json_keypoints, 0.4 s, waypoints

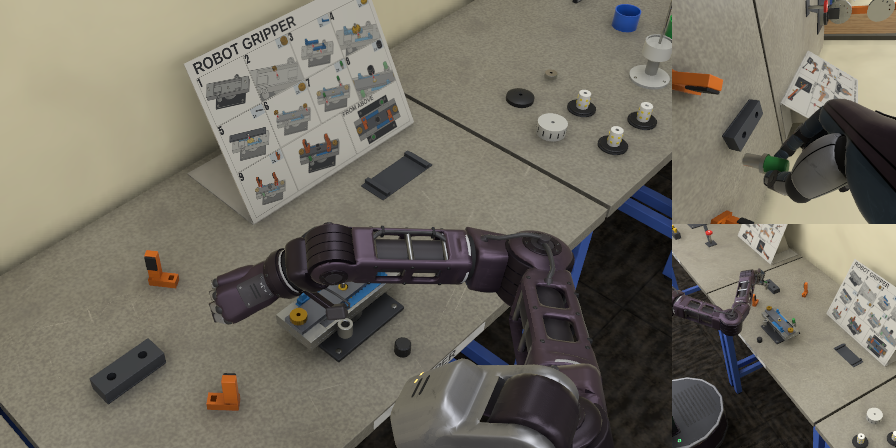R 569 -146 143, 70 -10 -70, 14 99 0, 3, tips 13 28 104, 13 50 105, 6 38 53, -8 34 48, -18 34 43. Base. Camera -63 313 1046, 49 -53 -70, -73 -68 0
{"arm": {"points": [484.8, -134.3, 227.2, 567.6, -157.5, 142.7, 570.8, -134.4, 142.7], "thumb": [12.7, 28.2, 104.3], "index": [13.1, 50.1, 105.4], "middle": [5.8, 38.1, 52.5], "ring": [-8.1, 34.4, 47.6], "little": [-18.1, 33.9, 43.3]}, "base": [0.0, 0.0, 0.000]}

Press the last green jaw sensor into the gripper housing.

{"arm": {"points": [390.4, -278.1, 217.1, 474.9, -291.4, 132.4, 475.7, -271.4, 132.4], "thumb": [13.4, 40.7, 100.4], "index": [14.9, 38.6, 100.9], "middle": [5.7, 37.5, 53.1], "ring": [-8.2, 34.5, 47.3], "little": [-17.8, 34.0, 43.3]}, "base": [0.0, 0.1, 0.000]}
